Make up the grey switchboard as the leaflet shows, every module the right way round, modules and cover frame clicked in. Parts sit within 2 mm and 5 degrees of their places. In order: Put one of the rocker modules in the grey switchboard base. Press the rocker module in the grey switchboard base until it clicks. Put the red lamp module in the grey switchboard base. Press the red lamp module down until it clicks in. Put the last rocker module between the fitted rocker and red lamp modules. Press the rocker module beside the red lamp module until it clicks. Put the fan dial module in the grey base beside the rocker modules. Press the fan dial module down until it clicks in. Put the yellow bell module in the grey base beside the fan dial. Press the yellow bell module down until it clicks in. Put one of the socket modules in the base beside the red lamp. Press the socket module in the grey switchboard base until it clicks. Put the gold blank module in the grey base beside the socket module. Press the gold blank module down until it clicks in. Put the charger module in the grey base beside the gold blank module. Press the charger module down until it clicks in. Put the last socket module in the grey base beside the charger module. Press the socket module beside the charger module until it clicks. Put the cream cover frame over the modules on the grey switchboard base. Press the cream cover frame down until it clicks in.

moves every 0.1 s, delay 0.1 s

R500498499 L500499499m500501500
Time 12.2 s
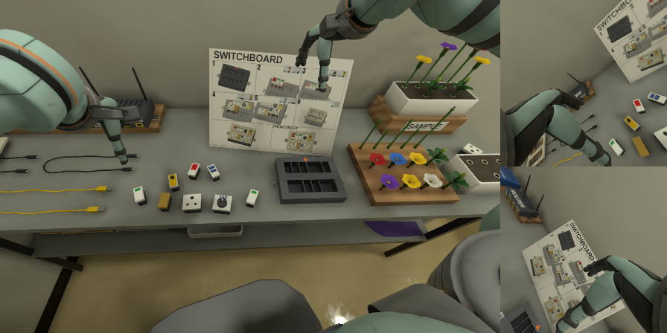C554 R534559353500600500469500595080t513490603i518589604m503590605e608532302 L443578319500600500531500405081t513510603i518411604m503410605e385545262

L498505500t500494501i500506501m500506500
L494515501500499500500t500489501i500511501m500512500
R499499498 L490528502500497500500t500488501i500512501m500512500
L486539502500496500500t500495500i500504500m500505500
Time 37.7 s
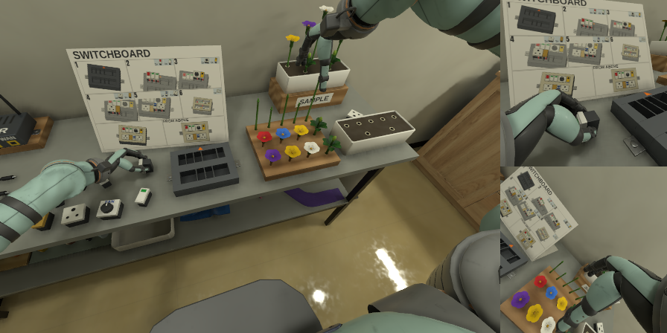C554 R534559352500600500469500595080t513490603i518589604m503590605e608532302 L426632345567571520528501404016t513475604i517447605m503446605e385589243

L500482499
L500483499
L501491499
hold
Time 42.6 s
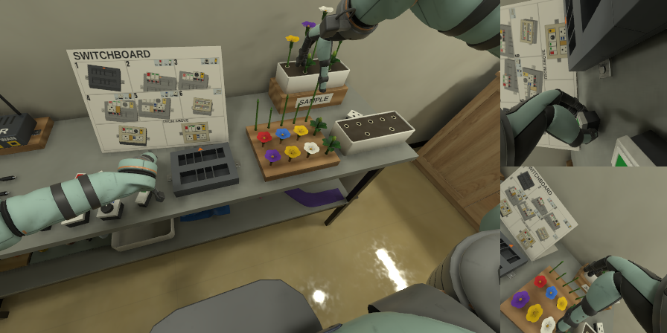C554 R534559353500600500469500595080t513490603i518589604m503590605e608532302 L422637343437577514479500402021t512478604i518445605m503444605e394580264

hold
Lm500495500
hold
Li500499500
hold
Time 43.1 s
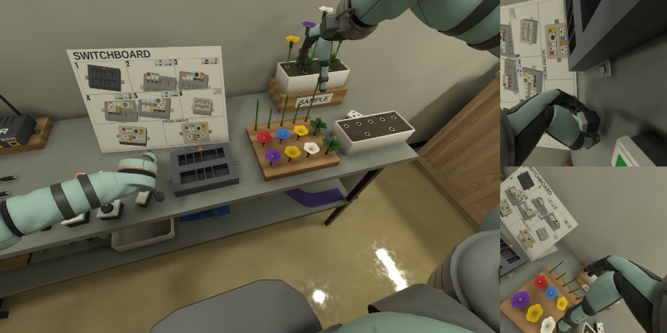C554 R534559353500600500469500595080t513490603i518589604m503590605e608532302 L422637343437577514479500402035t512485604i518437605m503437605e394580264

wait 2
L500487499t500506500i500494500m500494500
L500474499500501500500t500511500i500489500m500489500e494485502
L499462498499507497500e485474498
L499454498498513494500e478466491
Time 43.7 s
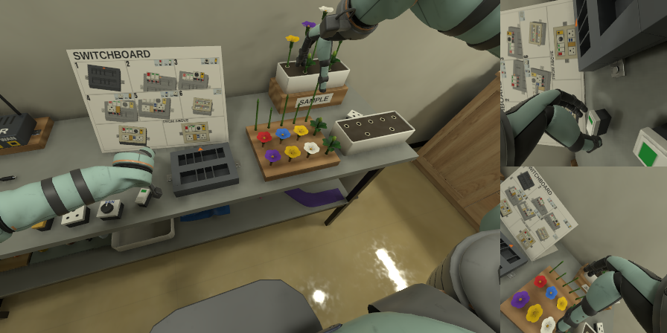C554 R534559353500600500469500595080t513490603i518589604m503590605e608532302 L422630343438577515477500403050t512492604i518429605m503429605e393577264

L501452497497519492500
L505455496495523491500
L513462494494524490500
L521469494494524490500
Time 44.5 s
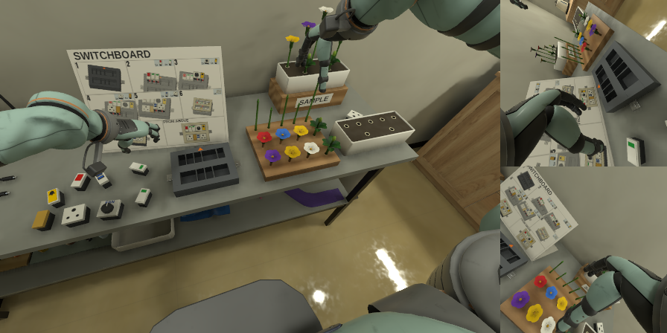C554 R534559353500600500469500595080t513490603i518589604m503590605e608532302 L439603339478593529419499442057t512495604i518426605m503426605e382552259

L531496493491522494500
L527497494493519495500
L516497496496511497500
hold
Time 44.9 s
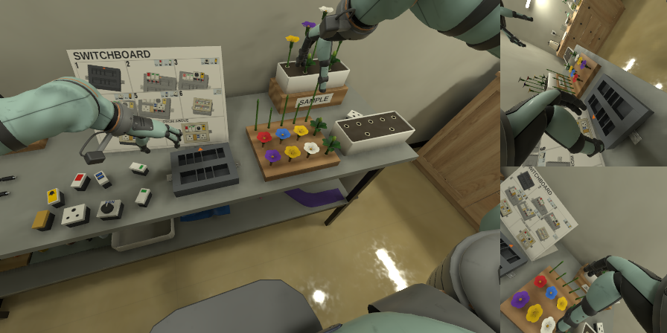C554 R534560353500600500469500595080t513490603i518589604m503590605e608532302 L450603337491597523406500465057t512495604i518426605m503426605e386553263

hold
L499499498500500500500
hold
B505508498
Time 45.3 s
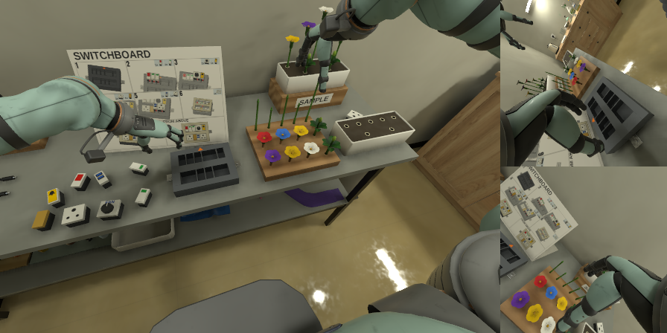C554 R534559353500600500469500595080t513490603i518589604m503590605e608532302 L450603337492597522406500466057t512495604i518426605m503426605e387553264

B513521496
B520533494
B524538493
B523537493
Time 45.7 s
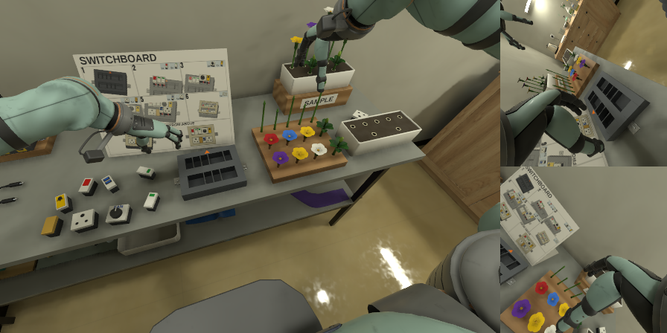C554 R533560353500600500469500595080t513490603i518589604m503590605e606532303 L449603337492597522406500466057t512495604i518426605m503426605e385554264

B518529495
B509515497
hold
hold
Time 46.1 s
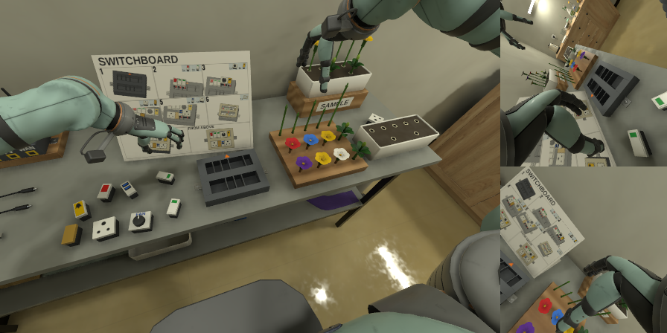C554 R535559352500600500469501595080t513490603i518589604m503590605e612532300 L452603336492597522406500466057t512495604i518426605m503426605e389553263

hold
hold
hold
hold
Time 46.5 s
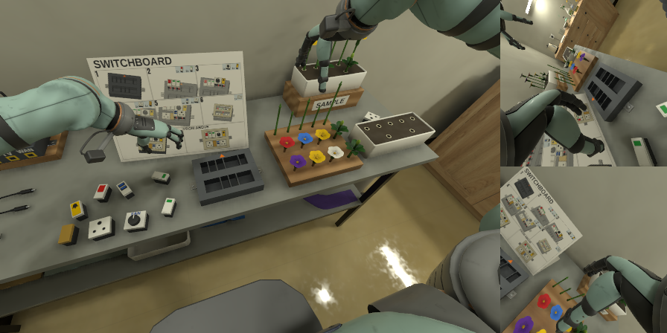C554 R534560353500600500469500595080t513490603i518589604m503590605e608532302 L450603337492597522406500466057t512495604i518426605m503426605e386553264

hold
hold
hold
L494509500497507499500
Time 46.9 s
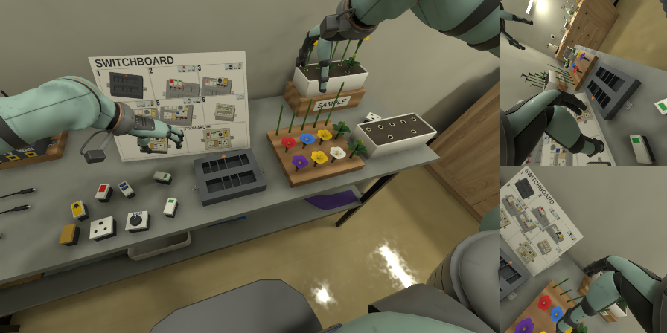C554 R534559352500600500469500595080t513490603i518589604m503590605e608532302 L450603337492597522406500466057t512495604i518426605m503426605e386553264

L486520501494514498500
L483527500491519498500
L484530498489523499500
L485530496489524500500
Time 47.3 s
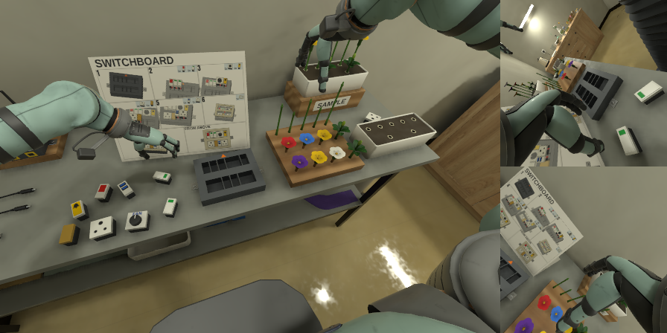C554 R534560353500600500469500595080t513490603i518589604m503590605e609532302 L445612337498599513401500488057t512495604i518426605m503426605e389560266

L487528496491522500500
L492522497494515501500
L497514497497507501500
L499507498499503501500
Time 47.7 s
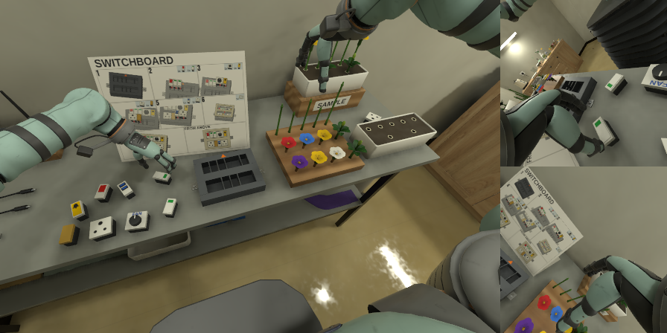C554 R534559352500600500469500595080t513490603i518589604m503590605e608532301 L440624336501600501401500516057t512495604i518426605m503426605e398567272

L499503498
L499500499
hold
hold
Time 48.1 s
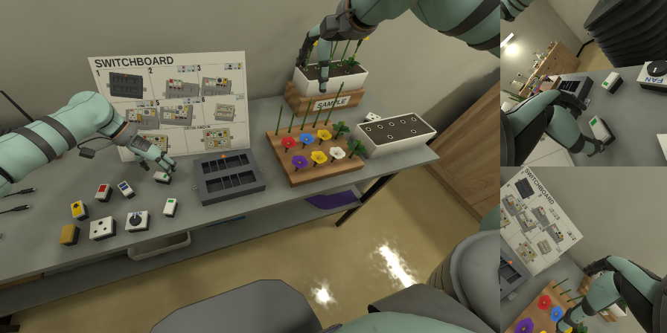C554 R534559353500600500469500595080t513490603i518589604m503590605e608532301 L440626336500600500402500518057t512495604i518426605m503426605e400569273

hold
L499503498500501500500
L498509498500502500500
L498512499500502500500
L499512499t500497500i500503500m500503500
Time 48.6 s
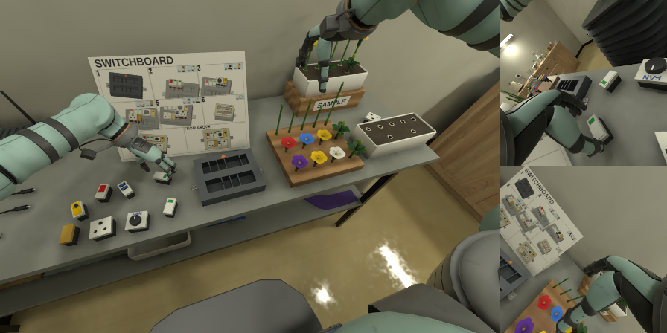C554 R534559353500600500469500595080t513490603i518589604m503590605e608532302 L440628335500600500402500519057t512495604i518426605m503426605e401570274

L500510498t501494500m500501500
L500507498t501488500i500507500m500503500
Lt500499500i500501500
L500499499t500503500m500501500
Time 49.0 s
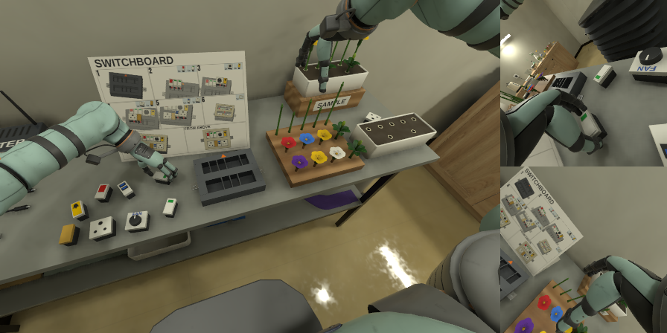C554 R534559353500600500469500595080t513490603i518589604m503590605e608532301 L439633335500600500402500520046t513488604i518431605m503428605e403573274

Lt500499500i500503500m500502500
Lt500496500i500505500m500505500
Lt500495500i500505500
Lt500501500i499500500m500505500
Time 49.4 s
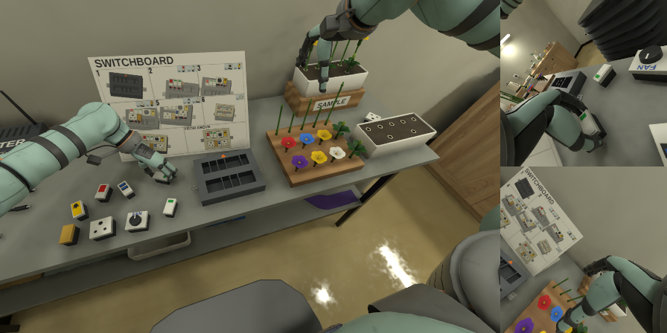C554 R534559353500600500469500595080t513490603i518589604m503590605e608532301 L439633336500600500402500520043t513488604i518433605m503432605e403573274

Lt500501500i500501500m500500501
Lt500492499i500505499m500502499
Lt501483498i500510499m500504499
Lt501478496i499513498m500507498
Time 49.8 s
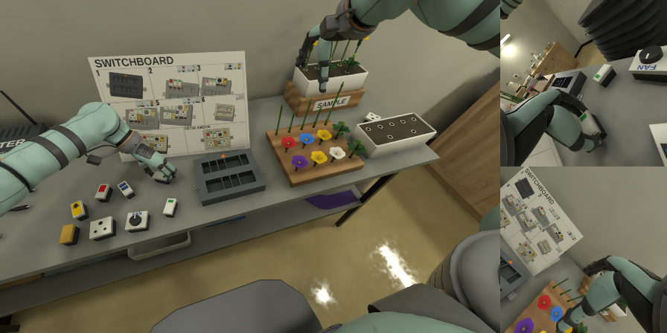C554 R534559353500600500469500595080t513490603i518589604m503590605e608532301 L439633336500600500402500520042t513488604i518434605m503433605e403573274

hold
L500495498i500515497m500508498
L500490498t502480496
L500484499
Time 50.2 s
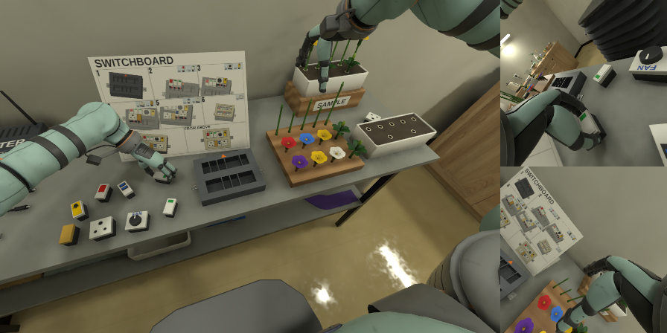C554 R534559353500600500469500595080t513490603i518589604m503590605e608532301 L440632335500600500402500520040t513487604i518435605m503434605e402572274

L499481499
L499487498
hold
L500498499
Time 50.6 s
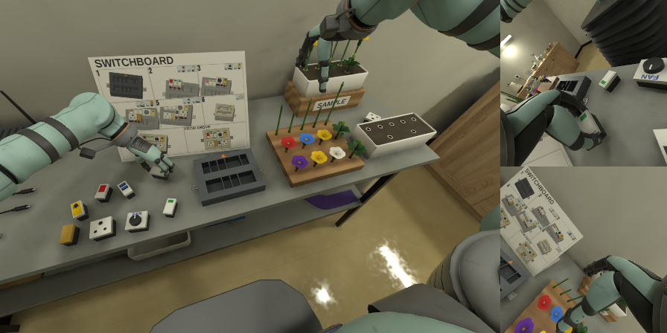C554 R534559353500600500469500595080t513490603i518589604m503590605e608532302 L439627335500600500402500520040t513487605i518435605m503434605e401570273

hold
L501498498500498500500
L508494496501490500500e490495494
L515489493501481500500
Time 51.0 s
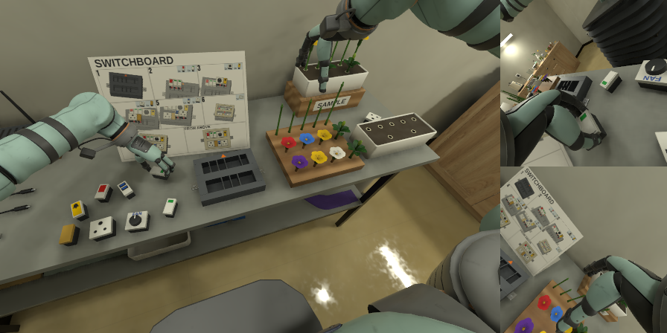C554 R534560352500600500469500595080t513490603i518589604m503590605e608532301 L441626335500600501401500513040t513487605i518435605m503434605e398568272

L519488493502475500500
L520489496502472500500
L520491499502472499500
L520493502503472500500
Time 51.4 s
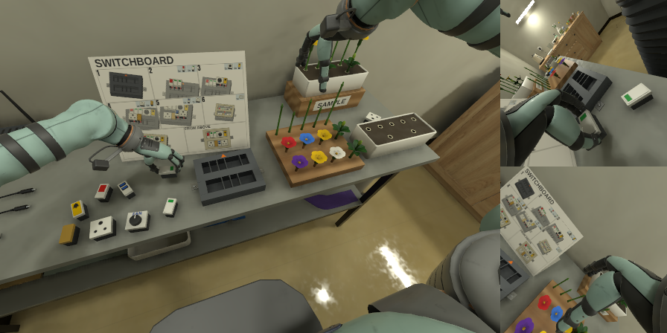C554 R534559353500600500469500595080t513490603i518589604m503590605e609532302 L450622334498600503404499473040t513487605i518435605m503434605e391564267

L519496504502472500500
L519496504502472500500
L519496504502472501500
L518496505502472501500
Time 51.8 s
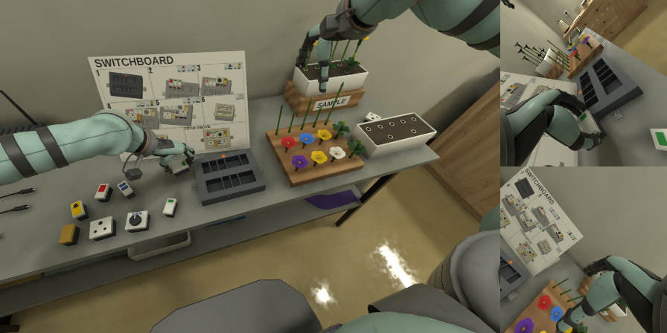C554 R534559353500600500469500595080t513490603i518589604m503590605e608532302 L457621336496600504420499440040t513487605i518435605m503434605e391559268

L518496505501472501500
L518496506501471502500
L518497507502471502500
L518497507502471502500
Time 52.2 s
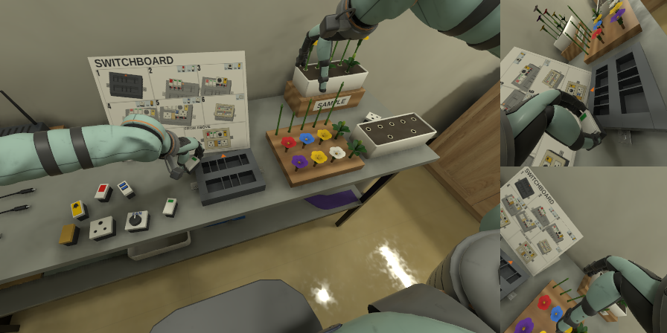C554 R534559353500600500469500595080t513490603i518589604m503590605e608532302 L466620339491600503458499409040t513487605i518435605m503434605e400557276

L518497507501471502500
L518498507501471502500
L520498508501472502500
L521499508500472502500
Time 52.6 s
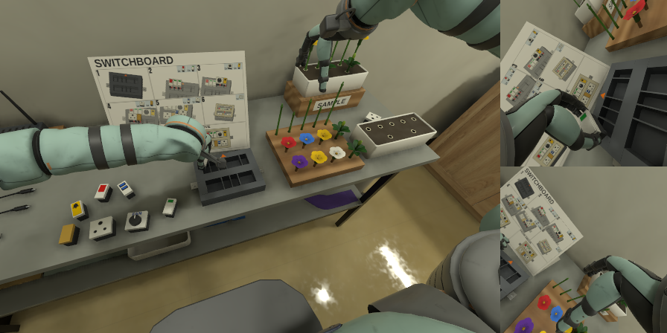C554 R534559353500600500469500595080t513490603i518589604m503590605e608532302 L474619343487599500500500400040t513487605i518435605m503434605e416558284

L522500509500473502500e550499515
L523503509500477501500
L516506506500487501500t502479495m501507499
L507508502
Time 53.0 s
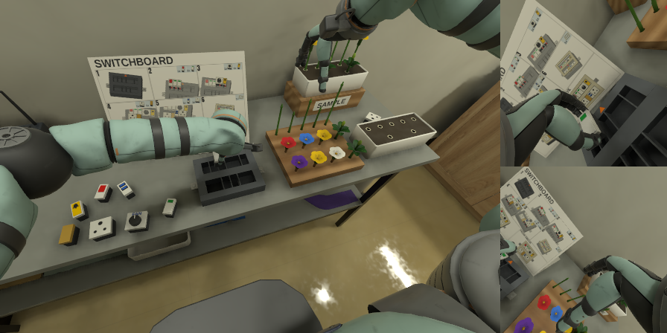C554 R534560353500600500469500595080t513490603i518589604m503590605e608532301 L483621347486599495531499405040t513487604i518435605m503434605e434558289

L502506499
L500502499
hold
hold
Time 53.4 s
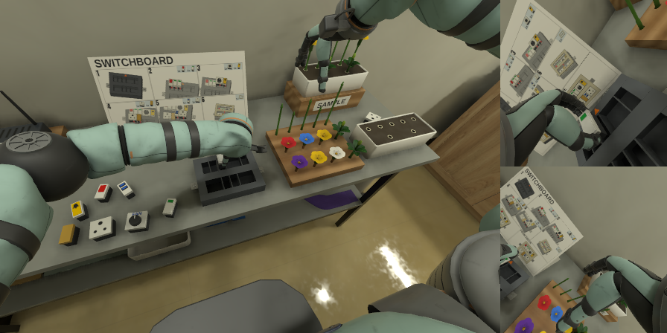C554 R534559352500600500469500595080t513490603i518589604m503590605e608532302 L484624348486599495531499405040t513487604i518435605m504434605e436560289

L500499498
hold
hold
hold
L499498499500499500500
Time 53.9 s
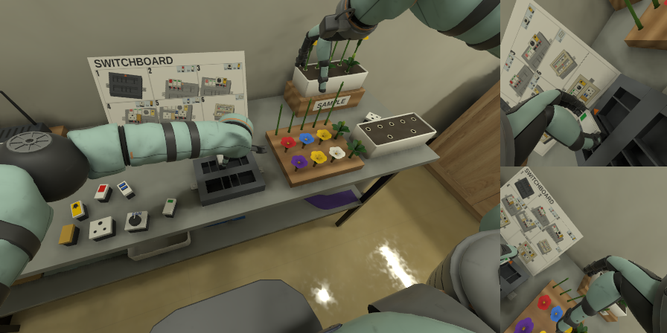C554 R534560353500600500469500595080t513490603i518589604m503590605e608532302 L484624348486599495531499405040t513487604i518435605m504434605e436560289

hold
hold
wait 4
L500500498500500501500
L500502498
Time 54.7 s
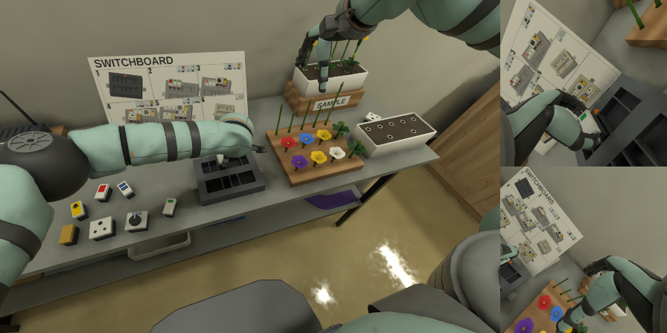C554 R534559353500600500469500595080t513490603i518589604m503590605e608532302 L484624348486599495532499405040t513487604i518435605m504434605e436560289

L502502498500500501500
L502501499
L499501499502500496500
L497503498503500492500
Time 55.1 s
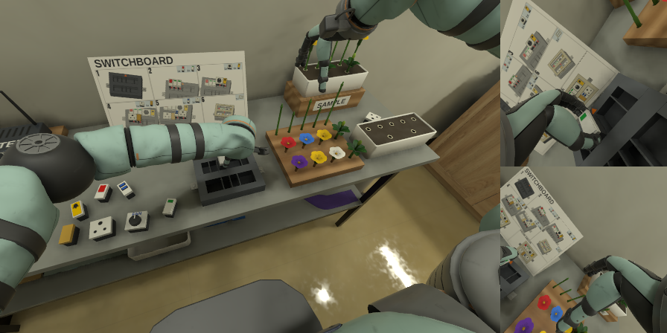C554 R534560353500600500469500595080t513490603i518589604m503590605e608532302 L485625348484599494532500405040t513486604i518435605m504434605e438561289

L495503497503500491500
L495503497503500491500
L496504498502500493500
L498504498501500496500
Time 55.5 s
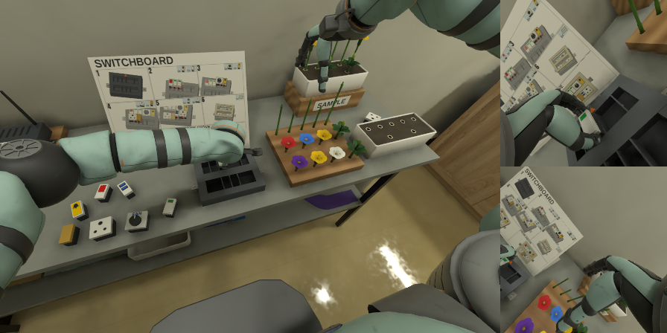C554 R534559353500600500469500595080t513490603i518589604m503590605e608532302 L484627347498600499532500405040t513487604i518435605m504434605e429563288

L499505498
L499505499
hold
hold
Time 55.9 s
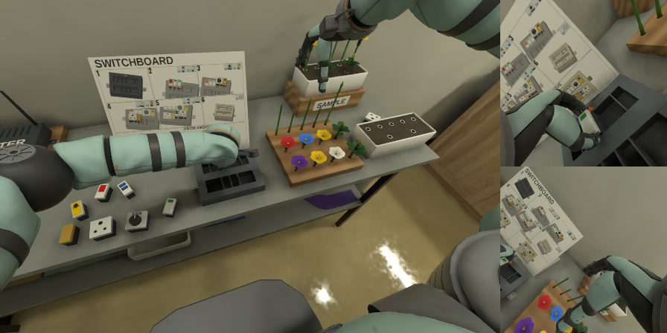C554 R534560353500600500469500595080t513490603i518589604m503590605e608532302 L484628347500600500532500405040t513487604i518435605m504434605e429564287

Lt503480496i498513498m500506499
L499499498t501490499i499506500m500503500
Lt499500500i501500500m500500501
L499499499t500501500i501500500m500499500
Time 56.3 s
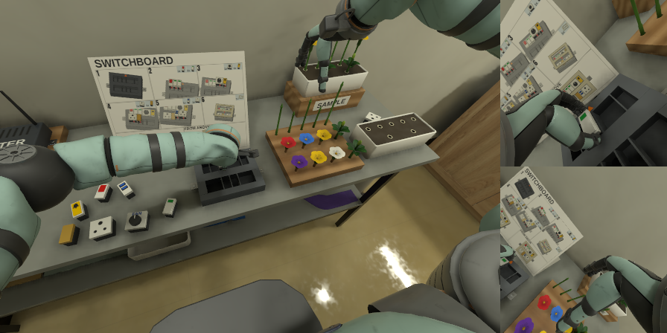C554 R534560353500600500469500595080t513490603i518589604m503590605e608532302 L484628347500600500532500405042t513488604i518433605m504433606e428564287

Lt500502500i500499500m500499500
Lt500502500i500498500m500498499
L499497498t500503500i500497500m500497500
L500490498t500508500i500492500m500493500
L501484496t500506500i500494500
L503488490500501500500i499496500
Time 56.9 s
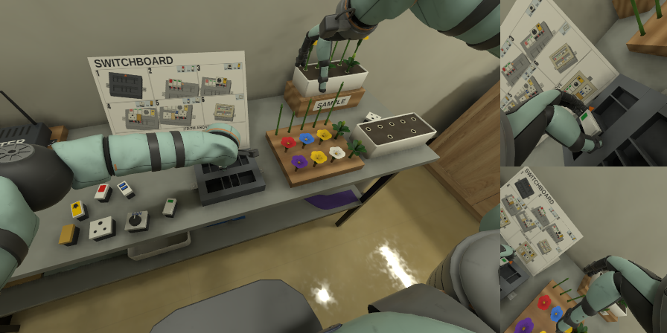C554 R534559353500600500469500595080t513490603i518589604m503590605e608532302 L484626347500600500532500405054t513494604i518427606m504427606e428562287

L505495484
L505498481m499500500e499496500
L505499482500501500500
L503503488
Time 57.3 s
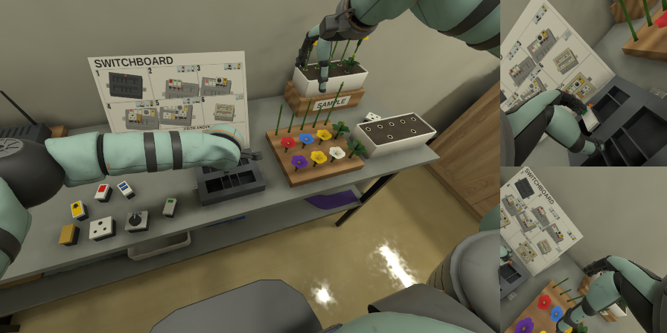C554 R534560353500600500469500595080t513490603i518589604m503590605e608532302 L486624341500600500531500405058t513496604i518425606m504425605e427561287

L501507495500500500500
L500509498
L500512499
L499515499i500501500m501501501
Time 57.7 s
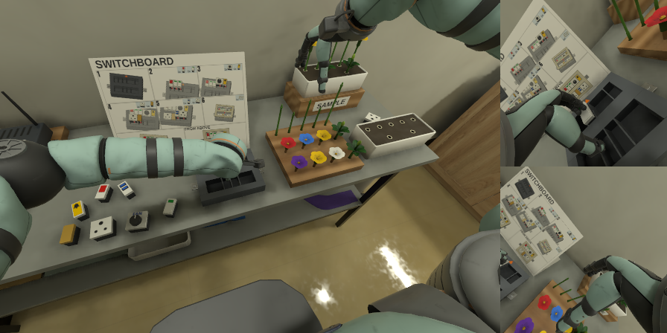C554 R534560353500600500469500595080t513490603i518589604m503590605e608532302 L487626339500600501530502405059t513496604i518425605m503425605e427562288

L499516499
L499513498
hold
hold
